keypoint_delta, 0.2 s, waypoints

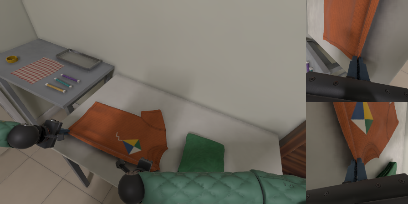R 33 677 269, 23 77 60, 28 -64 72, 4. L -362 677 424, 23 77 60, -28 64 -71, 4. Base. Camera 711, 6 71 70, 100 -9 0

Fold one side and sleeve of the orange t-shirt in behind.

R499501498502496505499502499 L500501499501497503498502497 B500500500
